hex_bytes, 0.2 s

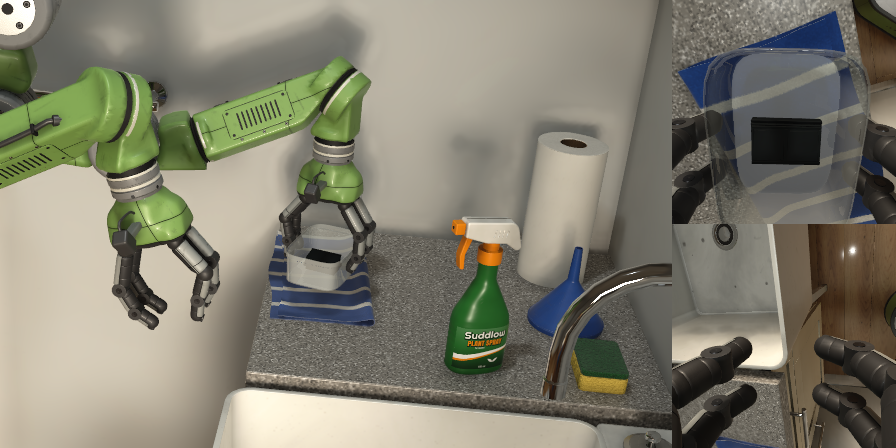R -135 620 1146, 32 95 -1, -94 31 13, 40, tips 19 -28 147, 18 28 147, -18 28 146, -18 -28 147. L 43 693 1484, 1 100 0, -93 1 36, 81, tips 18 49 147, 18 -48 147, -18 -48 147, -18 49 146. Camera 772, 3 40 92, 100 -9 0

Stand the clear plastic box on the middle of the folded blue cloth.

800800800800800800ADE8008008008008008008008008008008008006C78748087FE80B64F788800800800800800800800800800800800800
